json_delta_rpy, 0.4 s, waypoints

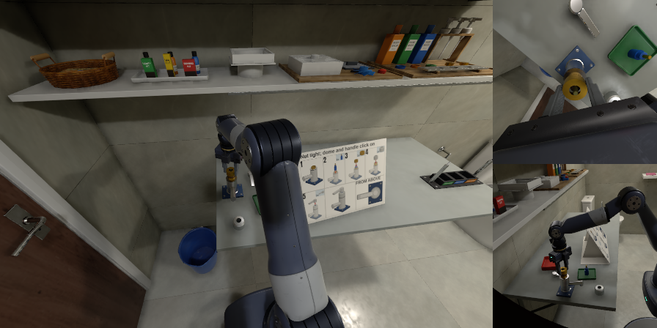R 598 84 140, -1 0 -100, -54 -84 1, 41. Base. Head -12 40. Camera 25 136 667, 74 -16 -65, -21 -98 0

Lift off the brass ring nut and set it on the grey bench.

{"arm": {"position": {"x": 1.9, "y": -19.2, "z": 38.7}, "rotation": {"roll": -0.2, "pitch": 0.0, "yaw": -22.1}, "grip": 0.29}, "head": {"pan": -0.1, "tilt": 0.0}}
